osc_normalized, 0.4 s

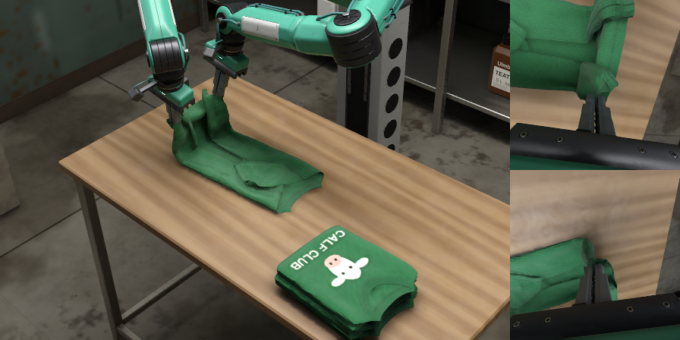R 642 4 139, -16 -21 -96, 7 -98 20, 2. L 486 -10 138, 18 -19 -96, 7 -98 20, 3. Base. Camera 1555 1305 1177, -53 -59 -61, -72 69 -5

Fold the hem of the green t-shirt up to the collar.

[-0.001, 0.005, 0.000, 0.002, 0.000, 0.000, 1.00, -0.001, 0.006, 0.001, 0.000, -0.001, 0.000, 0.99, -0.034, 0.457, 0.000]
